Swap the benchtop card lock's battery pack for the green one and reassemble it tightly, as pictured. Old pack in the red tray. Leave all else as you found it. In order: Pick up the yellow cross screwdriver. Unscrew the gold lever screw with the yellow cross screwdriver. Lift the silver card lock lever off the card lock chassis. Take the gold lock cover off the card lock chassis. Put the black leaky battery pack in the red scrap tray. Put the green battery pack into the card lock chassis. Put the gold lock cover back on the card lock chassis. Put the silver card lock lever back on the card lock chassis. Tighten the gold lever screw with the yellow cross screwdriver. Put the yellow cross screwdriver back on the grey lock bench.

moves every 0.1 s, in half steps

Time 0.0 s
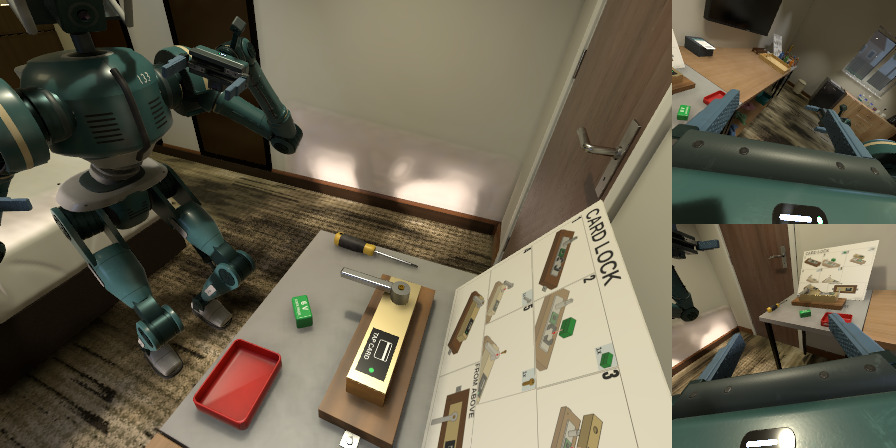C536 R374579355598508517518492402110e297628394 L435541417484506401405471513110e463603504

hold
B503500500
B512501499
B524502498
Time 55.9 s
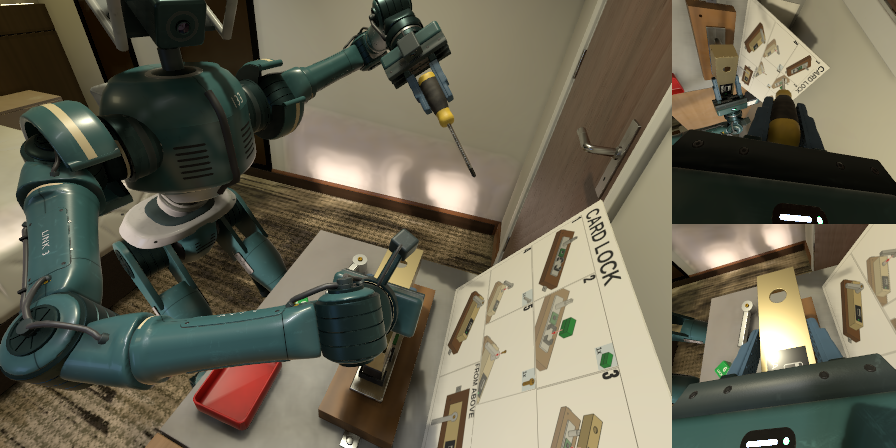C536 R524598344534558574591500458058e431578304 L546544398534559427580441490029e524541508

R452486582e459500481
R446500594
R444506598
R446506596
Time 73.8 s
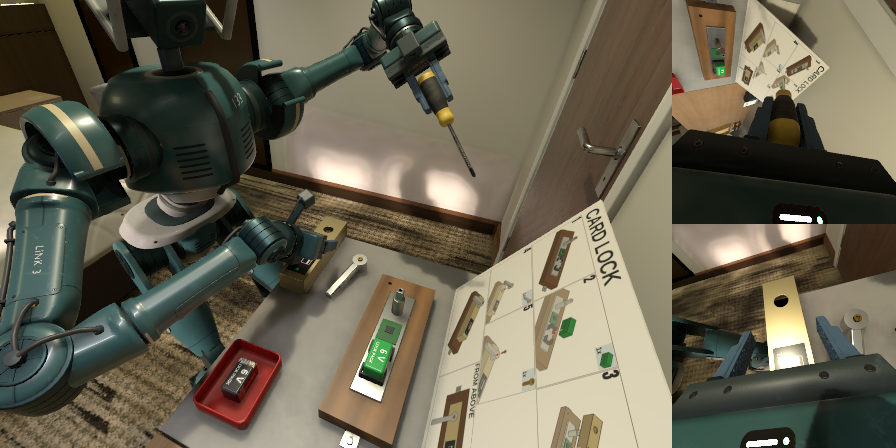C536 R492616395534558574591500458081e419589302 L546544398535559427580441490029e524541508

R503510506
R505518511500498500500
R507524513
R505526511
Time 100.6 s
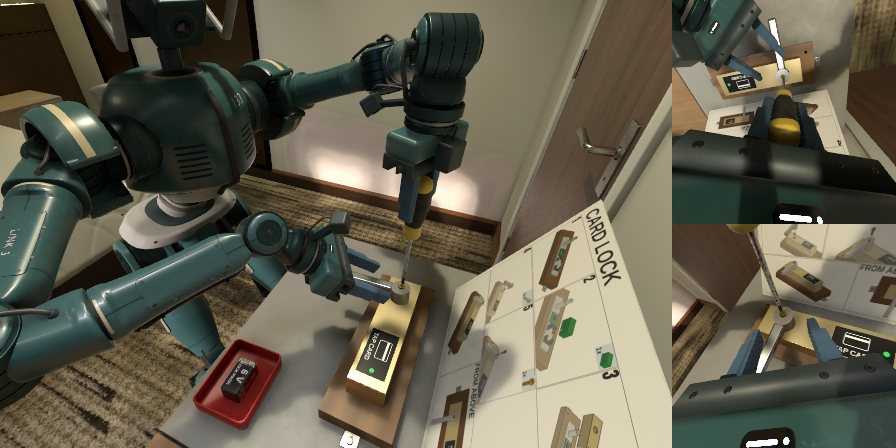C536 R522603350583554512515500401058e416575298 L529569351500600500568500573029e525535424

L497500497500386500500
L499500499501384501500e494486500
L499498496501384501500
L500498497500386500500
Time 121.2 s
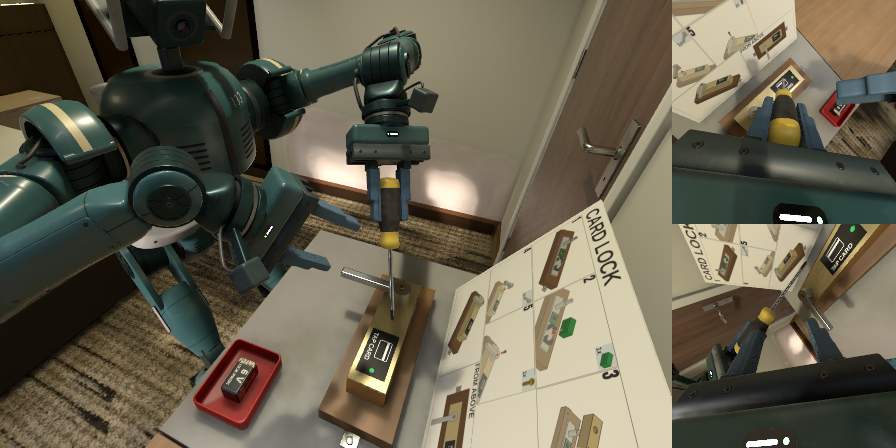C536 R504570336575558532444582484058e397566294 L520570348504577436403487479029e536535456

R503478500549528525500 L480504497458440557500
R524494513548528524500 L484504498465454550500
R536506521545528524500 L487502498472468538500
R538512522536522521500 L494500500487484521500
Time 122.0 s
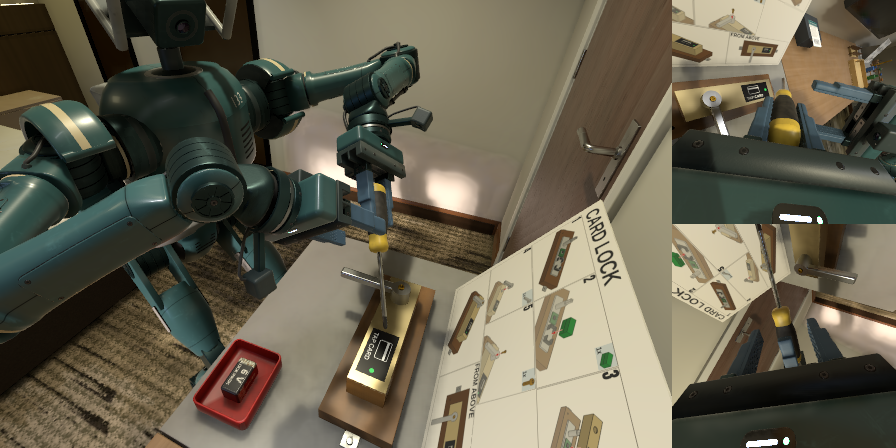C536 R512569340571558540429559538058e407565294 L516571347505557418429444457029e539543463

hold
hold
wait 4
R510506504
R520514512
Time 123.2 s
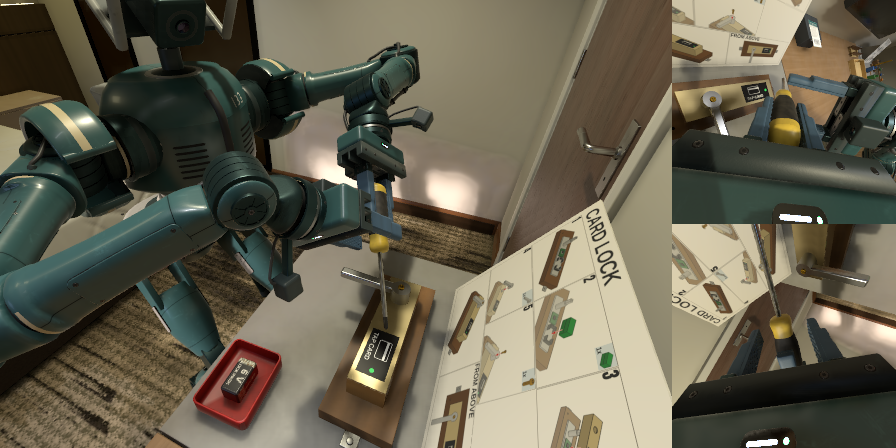C536 R519575344571558540429560538058e413567296 L516571347505557418429444457029e539543463

R508508506
R503502503
hold
R500500500500500500460
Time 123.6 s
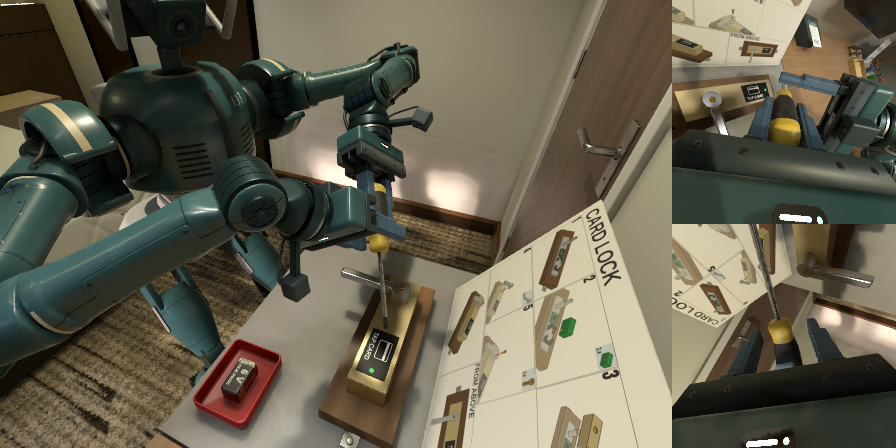C536 R520576345571558540429560538058e415568296 L516571347505557418429444457029e539543463

R500500500500500500460
R500500500500500500460
R500500500500500500460
R500500500500500500460
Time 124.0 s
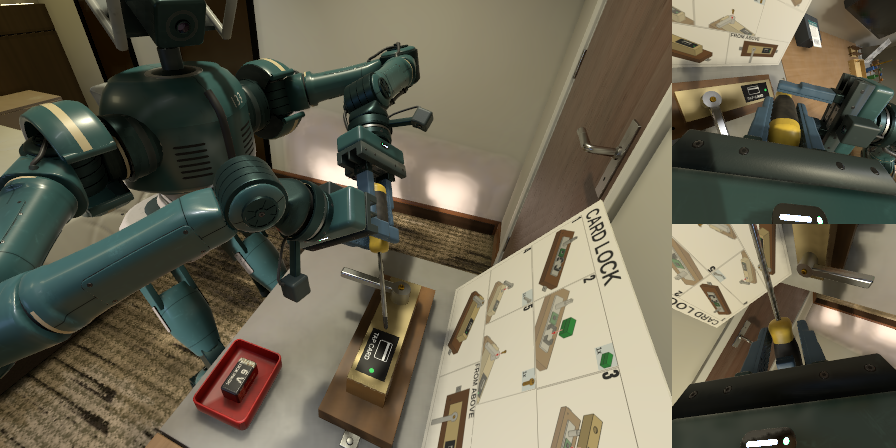C536 R520576345571558540429560538031e415568296 L516571347505557418429444457029e539543463

hold
hold
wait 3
L500498500500498500526
hold
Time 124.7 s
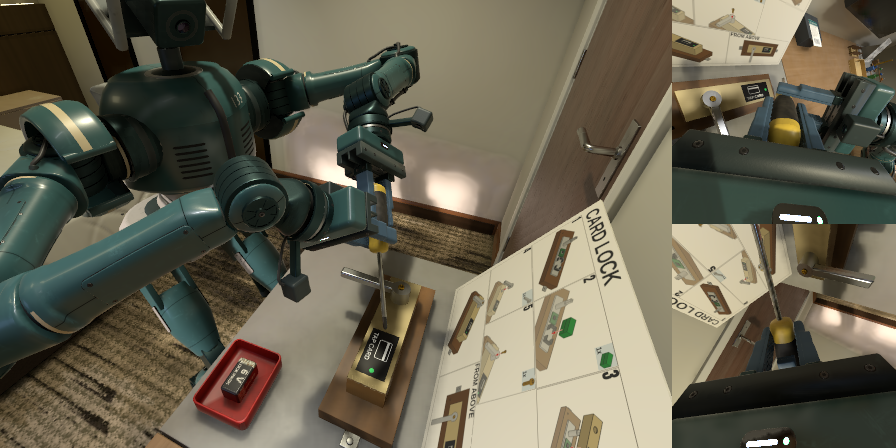C536 R520576345571558540429560538027e415568296 L516571347505557418429444457032e539543463

hold
hold
hold
hold
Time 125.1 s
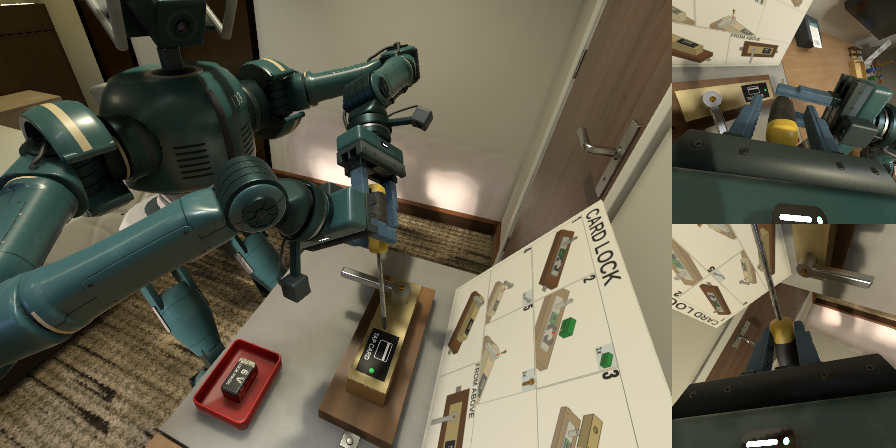C536 R520576345571558540429560538027e415568296 L516571347505557418430444456055e539542463

L498492513
L498476535
L499458559
L500446581e487482582
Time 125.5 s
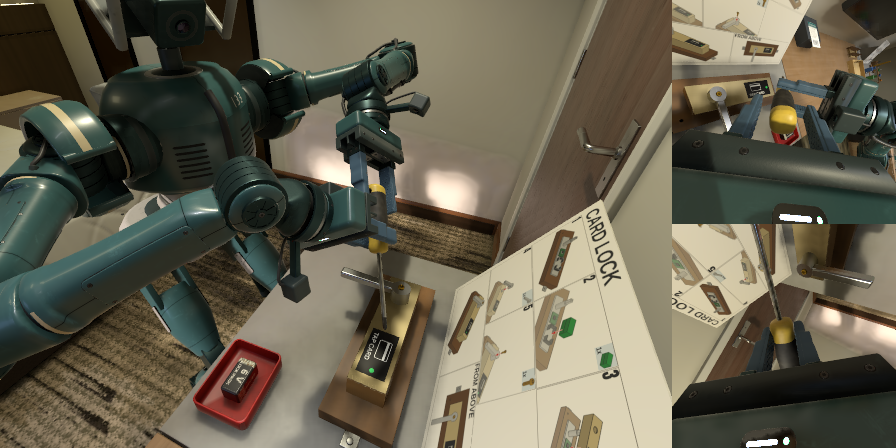C536 R520576345571558540429560538027e414568296 L516566354505557418430444456055e538541470

R500506508493496501500 L509448594500502500500e482494597
R501518524482490504500 L526460600501504499500e478510604
R503534544470480506500 L545474599500506497500
R503544558460474510500 L556484596500506497500
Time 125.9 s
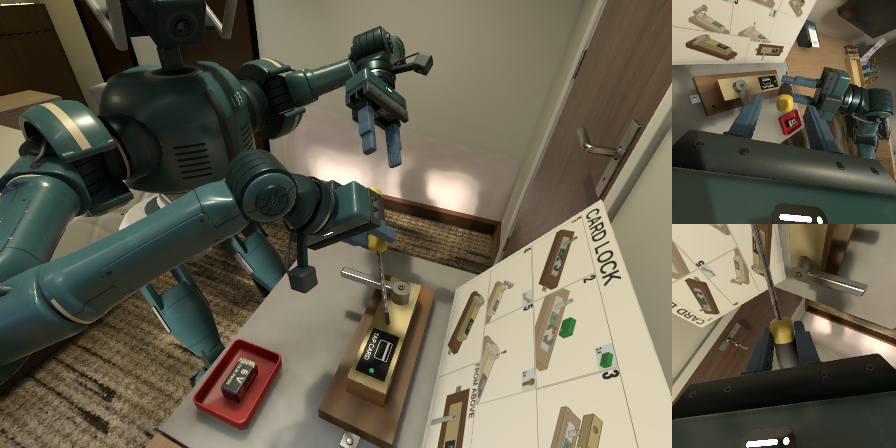C536 R520580350566565538425562524027e419566297 L521557374504557418428445458055e534543492

R503548567456468512500e566470523 L560490595501506499500
R503548569457466513500 L564490596501506499500
R503548567459464515500 L563490595500506497500
R503548567460462516500 L563490595500506497500
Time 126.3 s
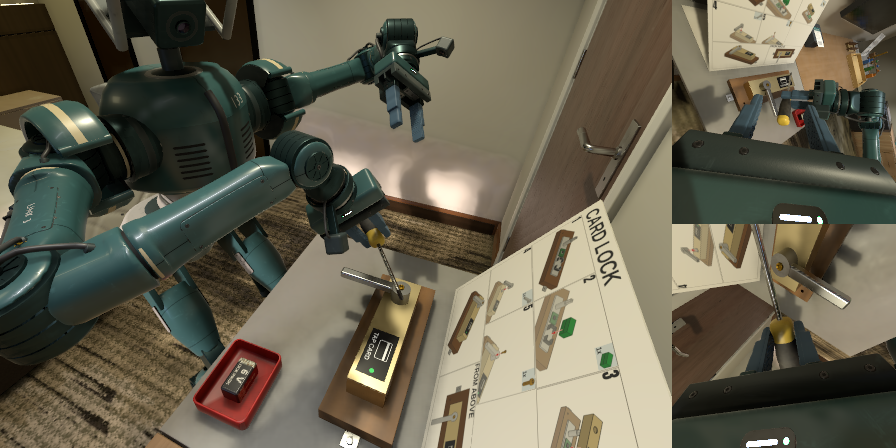C536 R521590364550581529418556485027e434561304 L534554395502557418425446461055e525552510

R501548565463460516500 L555492583500504497500
R500548566464458518500 L542494565501504499500
R501546568467456518500 L527496540501502499500
R501546568470456521500 L511500517
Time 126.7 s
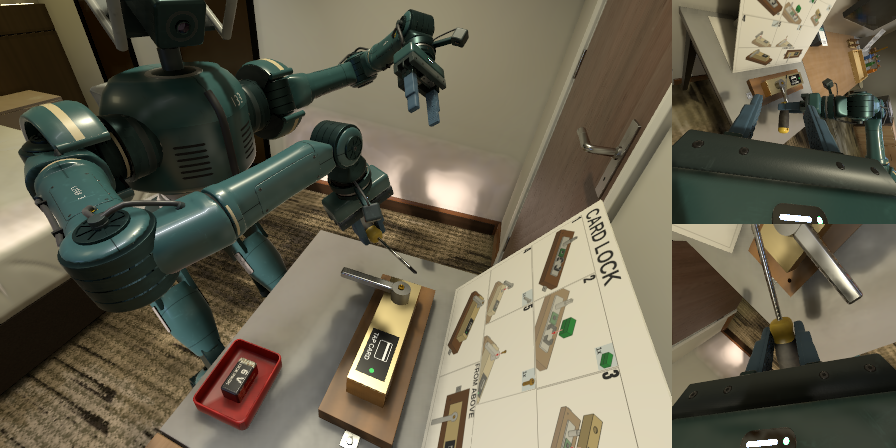C536 R521600377534592519422539452027e451557316 L543553408500557418424447463055e519555517

R500544566474456522500
R501544568475454524500 L500500500
R501546565478454524500
R501548562480454525500
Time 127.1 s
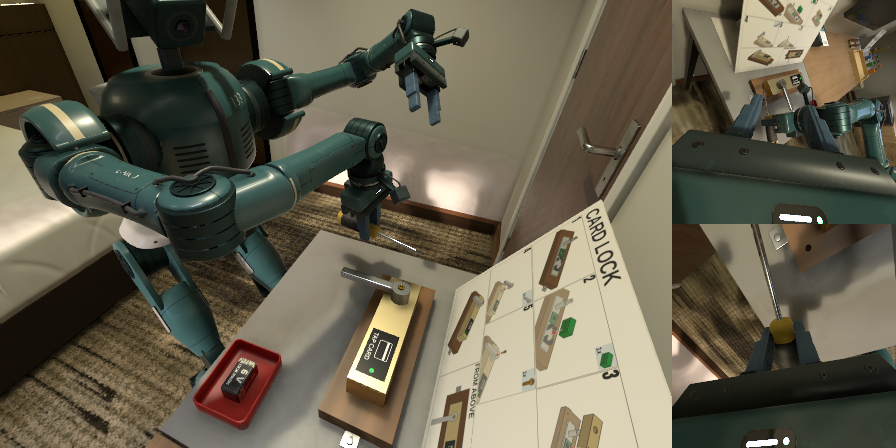C536 R521611393510599507442511419027e464557334 L544553409500557418424447463055e519556517

R500554547485464519500
R499568531491480511500
R500570514
R500558506500498500500
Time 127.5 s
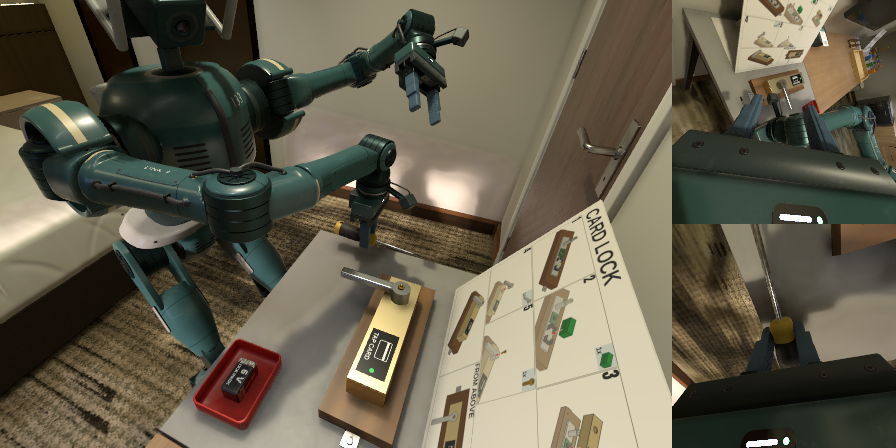C536 R521625401499600500456499410027e470563346 L544553409500557418424447463055e519556517

R501540501
R501524501
R500512500
hold
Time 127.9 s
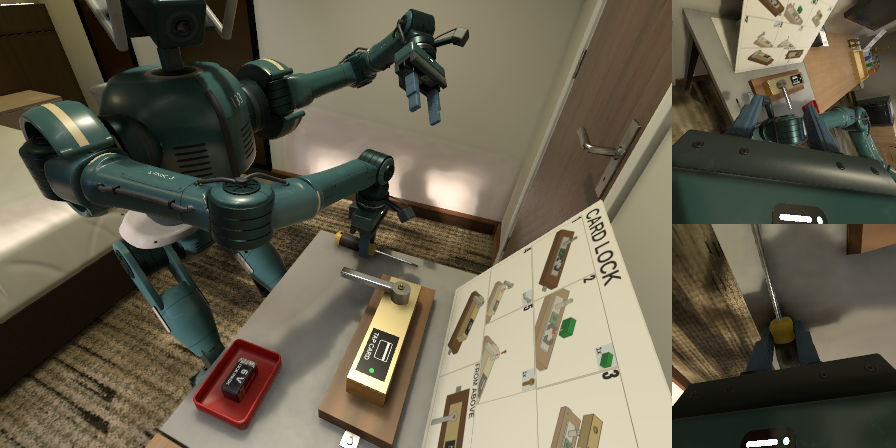C536 R521631401500600500457500410027e470567347 L544553409500557418424447463055e519555517

R500500500500500500523
hold
hold
hold
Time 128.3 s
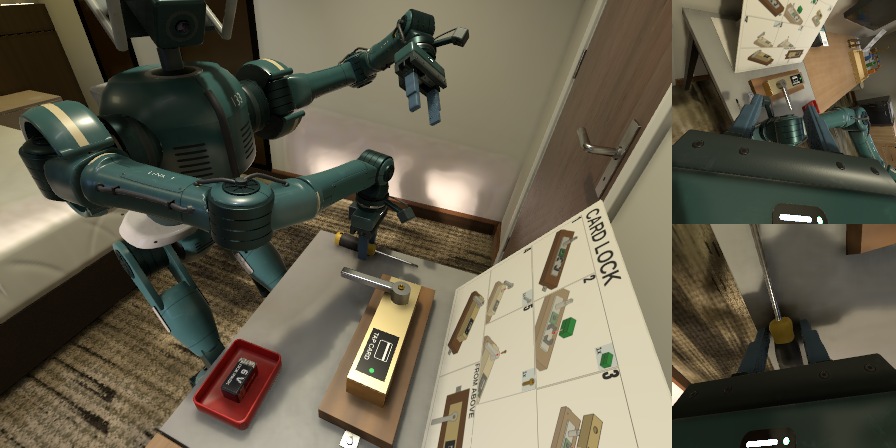C536 R521631401500600500457500410046e470567347 L544553409500557418423447463055e519556517

hold
hold
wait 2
R500488500
R500476500
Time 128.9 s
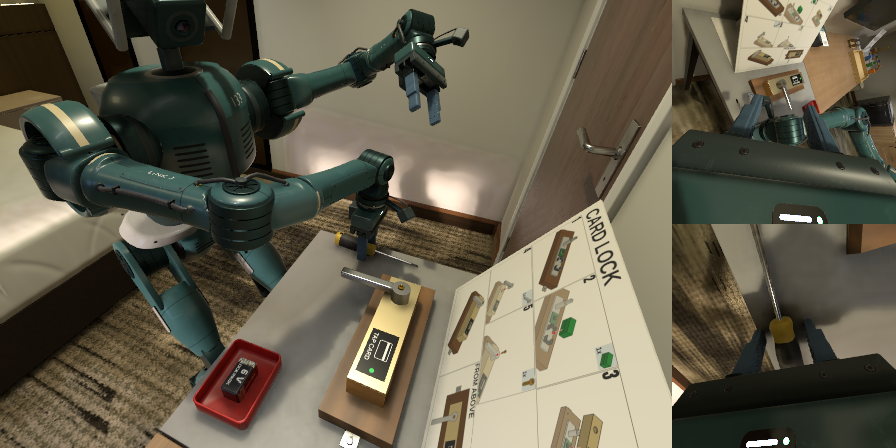C536 R521630401500600500457500410050e470566347 L544553409500557418424447463055e519556517

R501460499
R500446497501500499500
R497426494507500496500
R493416490516500493500
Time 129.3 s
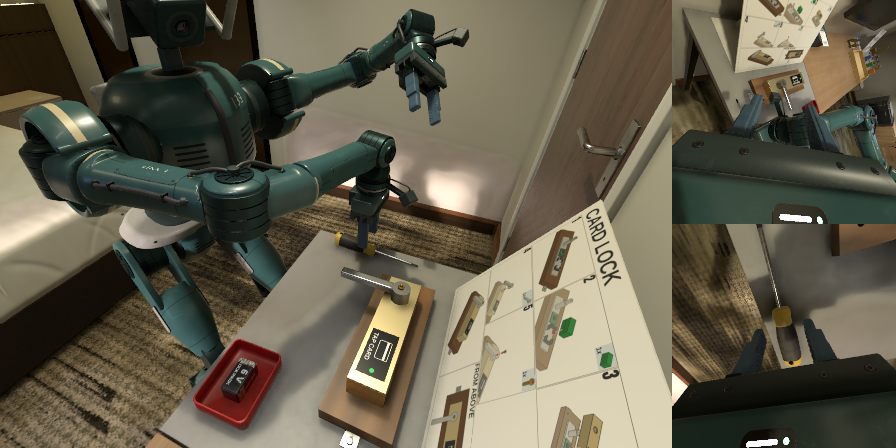C536 R521619400501600502457502410050e469560344 L544553409500557418424447463055e519556517

R491426481531500487500
R489440474546500481500
R487448469553500477500
R487448469551500478500
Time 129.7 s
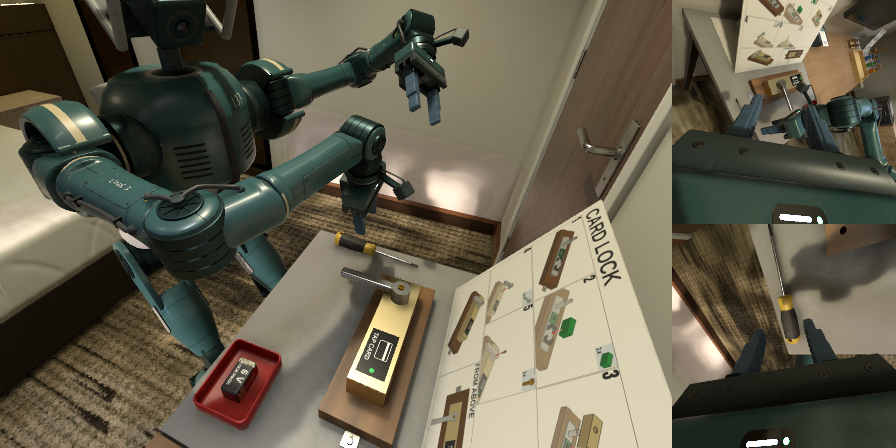C536 R519604395514594531459534415050e458562325 L544553409500557418424447463055e519556517

R486456474543500481500
R492468483531500487500
R496484490517500495500
hold
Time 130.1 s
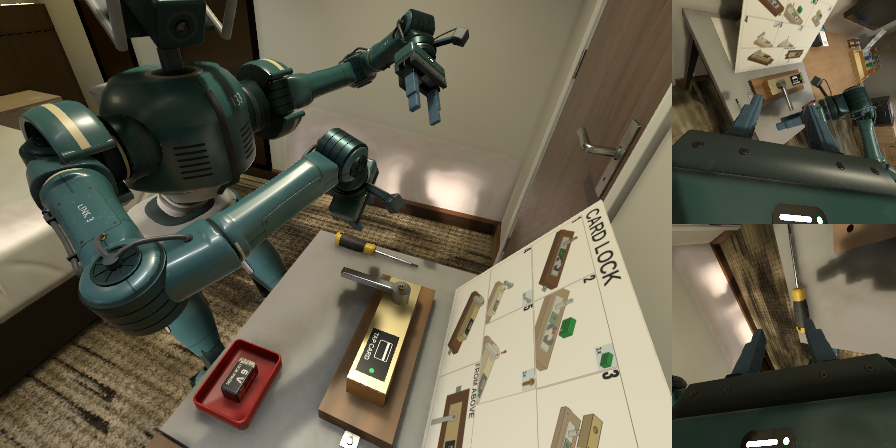C536 R517597391523582552464557426050e448568314 L544553409500557418424447463055e519556517

R500500500500500500500
hold
hold
hold
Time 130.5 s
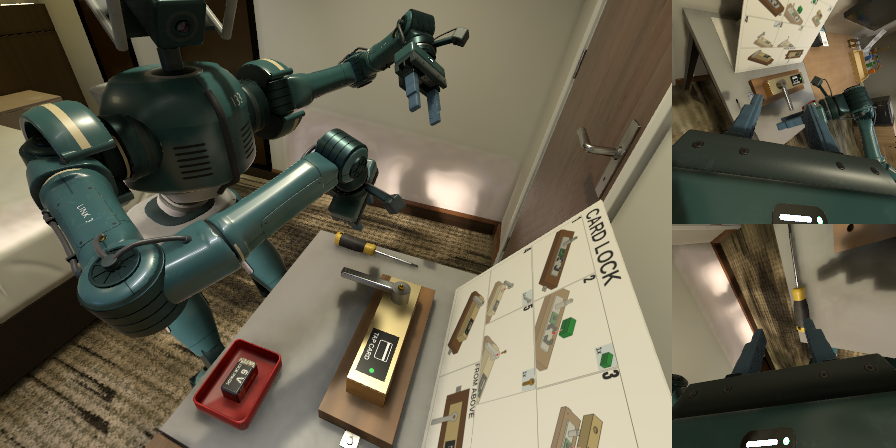C536 R517597391523582552464557426050e448568314 L544553409500557418424447463055e519556517

hold
hold
hold
hold
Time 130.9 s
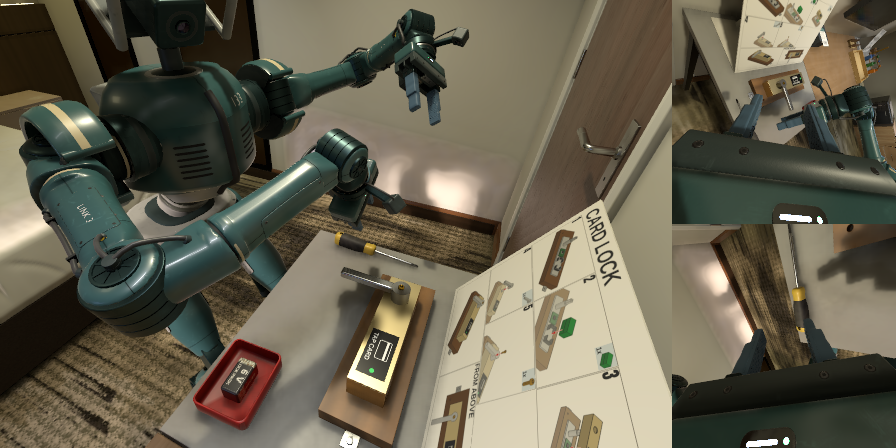C536 R517597391523582552464557426050e448568314 L544553409500557418424447463055e519556517

done
